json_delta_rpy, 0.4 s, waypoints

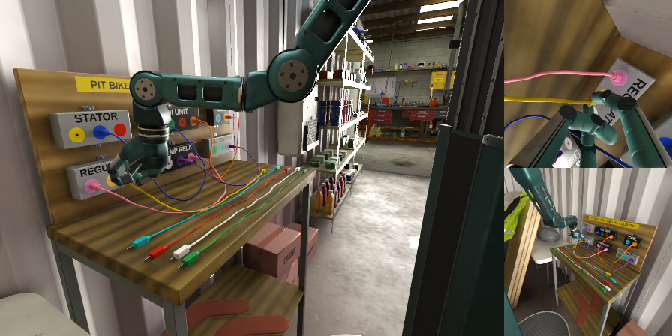R 635 87 81, 71 -19 -68, 65 -17 74, 20, tips 0 29 105, 13 7 153, -10 6 151. Base. Camera 203 560 267, 25 -93 -27, -97 -25 -2

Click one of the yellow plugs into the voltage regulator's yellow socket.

{"arm": {"position": {"x": 3.1, "y": 0.1, "z": -0.5}, "rotation": {"roll": 0.0, "pitch": 0.1, "yaw": 0.1}, "grip": 0.04, "thumb": {"thumb_x": 0.0, "thumb_y": -0.1, "thumb_z": 0.1}, "index": {"index_x": -14.9, "index_y": -8.4, "index_z": -8.7}, "middle": {"middle_x": 11.2, "middle_y": -7.1, "middle_z": -7.0}}, "base": {"forward": -0.1, "left": 0.0, "turn_left": 0.0}}
